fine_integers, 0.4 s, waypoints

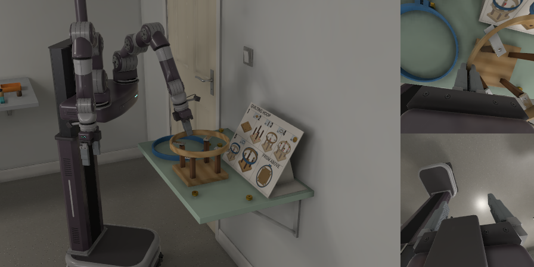R 117 -398 150, 0 0 -100, 0 -100 0, 94. L 445 -66 156, 21 13 -97, 59 -81 2, 9. Base. Camera 941 -2072 972, -20 91 -37, 98 21 -1
11721,-39829,15041,-31378,-19,-67,9400,44465,-6586,15561,-29098,-9549,-3769,888,0,0,0

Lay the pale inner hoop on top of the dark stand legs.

11706,-39834,15038,-31386,-19,-75,9400,44363,-6597,14646,-29163,-9576,-3820,0,-10,17,0
